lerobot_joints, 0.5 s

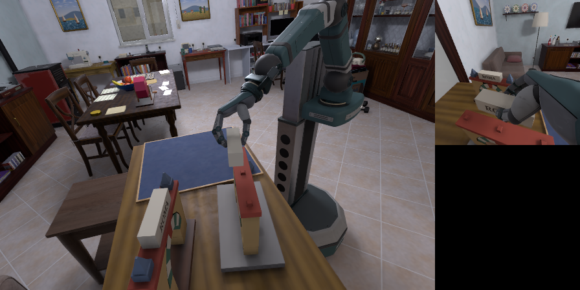R joints 90 28 87 11 57, 95 -717 302, 51 -46 -73, -67 -74 0, 30, tips 15 24 124, 20 69 125, 4 70 125. Torso joints 636. Base. Camera 436 -1045 589, -66 53 -53, 66 74 -9
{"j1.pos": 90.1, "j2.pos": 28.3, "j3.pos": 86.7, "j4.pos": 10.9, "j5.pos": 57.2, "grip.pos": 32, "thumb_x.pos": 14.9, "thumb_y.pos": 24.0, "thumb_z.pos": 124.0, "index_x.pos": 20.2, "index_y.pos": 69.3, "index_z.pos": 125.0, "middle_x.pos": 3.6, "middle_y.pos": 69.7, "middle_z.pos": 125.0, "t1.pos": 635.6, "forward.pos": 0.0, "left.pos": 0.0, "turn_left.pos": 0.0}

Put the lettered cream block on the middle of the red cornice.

{"j1.pos": 88.4, "j2.pos": 29.1, "j3.pos": 91.0, "j4.pos": 5.3, "j5.pos": 55.8, "grip.pos": 17, "thumb_x.pos": 17.0, "thumb_y.pos": 44.9, "thumb_z.pos": 118.1, "index_x.pos": 20.9, "index_y.pos": 56.3, "index_z.pos": 121.3, "middle_x.pos": 4.0, "middle_y.pos": 62.4, "middle_z.pos": 122.8, "t1.pos": 635.7, "forward.pos": 0.0, "left.pos": 0.0, "turn_left.pos": 0.0}
